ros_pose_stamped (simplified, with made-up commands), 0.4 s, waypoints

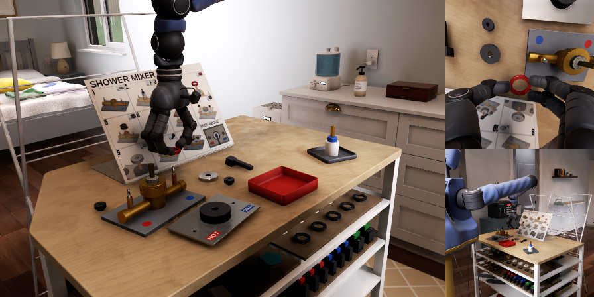R 824 -14 97, 0 6 -100, 7 100 6, 30, tips 0 -27 159, 15 25 160, -15 25 160. Camera 233 694 420, 50 -80 -33, -85 -52 -4
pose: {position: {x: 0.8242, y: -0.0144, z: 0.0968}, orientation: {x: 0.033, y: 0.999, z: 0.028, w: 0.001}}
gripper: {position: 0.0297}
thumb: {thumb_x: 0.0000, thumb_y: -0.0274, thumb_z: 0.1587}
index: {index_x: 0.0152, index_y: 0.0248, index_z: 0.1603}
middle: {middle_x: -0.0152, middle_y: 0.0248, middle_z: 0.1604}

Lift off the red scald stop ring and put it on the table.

pose: {position: {x: 0.8421, y: -0.0724, z: 0.0349}, orientation: {x: 0.034, y: 0.999, z: 0.027, w: 0.002}}
gripper: {position: 0.0154}
thumb: {thumb_x: 0.0000, thumb_y: -0.0214, thumb_z: 0.1560}
index: {index_x: 0.0152, index_y: 0.0179, index_z: 0.1574}
middle: {middle_x: -0.0152, middle_y: 0.0178, middle_z: 0.1574}
